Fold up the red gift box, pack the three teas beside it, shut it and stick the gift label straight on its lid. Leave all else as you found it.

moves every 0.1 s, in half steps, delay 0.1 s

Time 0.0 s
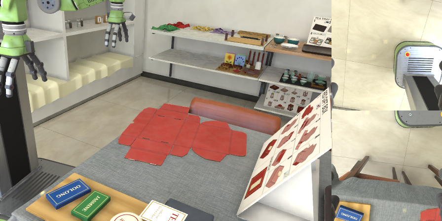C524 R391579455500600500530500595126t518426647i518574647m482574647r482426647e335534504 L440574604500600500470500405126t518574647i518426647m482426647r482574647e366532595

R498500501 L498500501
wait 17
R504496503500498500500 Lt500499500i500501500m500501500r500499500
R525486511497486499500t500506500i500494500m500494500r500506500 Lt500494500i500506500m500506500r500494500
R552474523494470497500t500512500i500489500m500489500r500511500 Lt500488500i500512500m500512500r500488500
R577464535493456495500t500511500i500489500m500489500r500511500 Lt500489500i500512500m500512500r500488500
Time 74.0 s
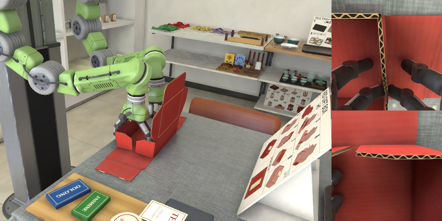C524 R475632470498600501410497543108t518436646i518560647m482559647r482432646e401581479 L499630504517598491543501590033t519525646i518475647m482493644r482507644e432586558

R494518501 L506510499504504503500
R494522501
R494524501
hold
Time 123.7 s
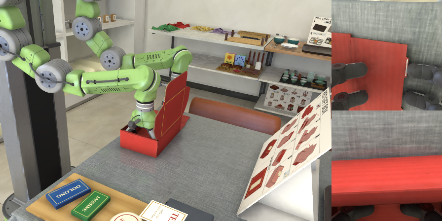C524 R484636466501600500410501544031t518477631i518524630m482523631r482477631e408579477 L510635534490597476538526589043t519530630i518471631m482470631r482530631e442585564

Rr500499501 L503502494498478501500
L502502495501484506500
L501502493505492513500t500496500
L501500493507496521500
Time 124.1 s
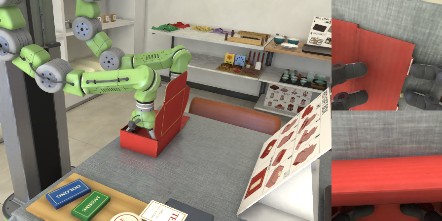C524 R484636466501600500410501544031t518477631i518524630m482523631r482477631e408579477 L511635533493597475524526594047t519533631i518471631m482470631r482530631e442586564

L500500496508498526500t500494500
Rt501498500i500504504 L500498496508498527500t500493499
L499498494509496529500t499492498
L499498494509496529500
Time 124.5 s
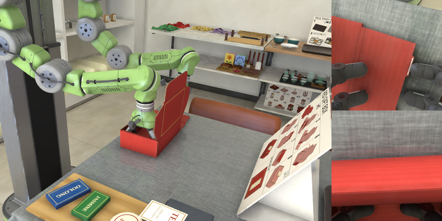C524 R484636466501600500410501544031t518477631i518524630m482523630r482477631e408579477 L511634533478596481518523596047t519533632i518471631m482470631r482529630e451582562

L496498493509498529500t500491498
Rt500500501 L492498491506510527500t500491497r500502501
L487498489500528521500
L481498490493546513500t500491497
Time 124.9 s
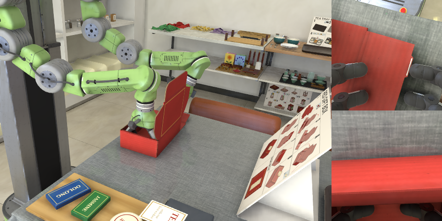C524 R484637466501600500410501544032t519476630i518524630m482523630r482477631e408579477 L511634533459591488516520597046t518532632i518471631m482470631r482530630e462574559

L477498492487560505500t501491497r500501501
Rt500500501 L476494495481564495500
Rt500501501 L478492498473560481500
Rt499501501i500503505 L483492498468544468500r500499500
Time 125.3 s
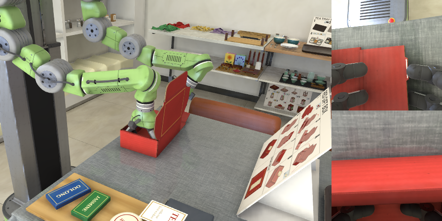C524 R484636466501600500410501544032t519476631i518524630m482523630r482477631e408579477 L507632533454589498551528582042t518528630i518471631m482470631r482531631e463568556

L490492494464522456500
L499488482470484459500t500496500r500498499
L510482465482442471500t500497501
L516478459493428488500t500500501
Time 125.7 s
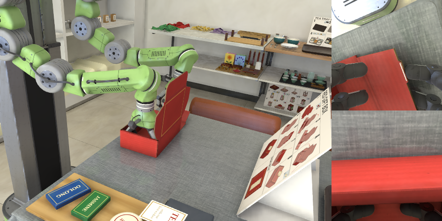C524 R484636466501600500410500544030t518477631i518523631m482523631r482477631e408579477 L506630532479596484570527567038t519525628i518471631m482470631r482531631e446577562

L509472467501448502500t500502501
L499458473501472506500t500502501
L486442471497488499500t500502501
L477434463495494491500t500502500
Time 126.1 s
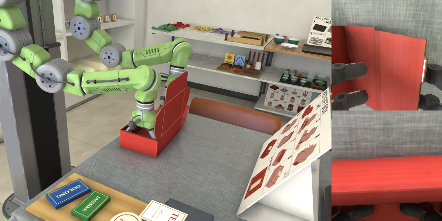C524 R484636466500600500410500544030t518477631i518524631m482523631r482477631e408579477 L508624525490597476541526587040t519527630i518471631m482470631r482530631e443580562

Rt500499500i500503504 L469436453496496489500
L466444443494498490500
L464454436495498491500
L462466428496498493500t499500500
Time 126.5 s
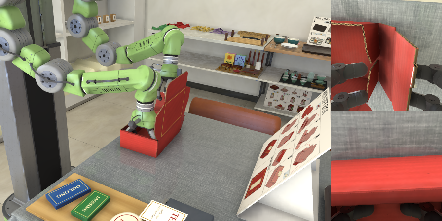C524 R484636466500600500410500544031t518477631i518523631m482523631r482477631e408579477 L503611515499596473540526588043t519530631i518471631m482470631r482530631e438579561

L461480419
L465496421
Ri500503504 L471512432
L477524447
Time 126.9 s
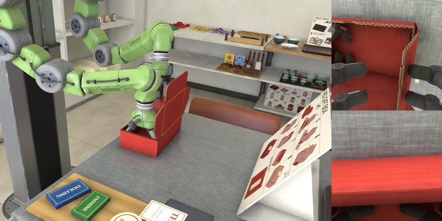C524 R484636466500600500410500544031t518477630i518523630m482523631r482477631e408579477 L495606499502596472540525588044t518530631i518471631m482470631r482530631e437580557

Rt501500500m500505503 L482530460
Rr500500501 L487534473
L492536482
L500518496
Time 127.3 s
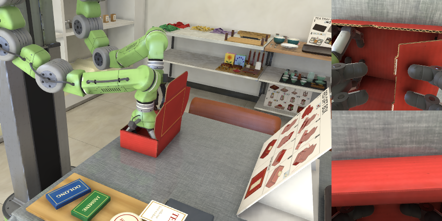C524 R484637466500600500410500544031t519477630i518523630m482523630r482477630e408579477 L491612491502596472540525588044t518531631i518471631m482470631r482530631e436582555

L509486516t501499500
Rt500500501 L521464541
L530464566
L538480580
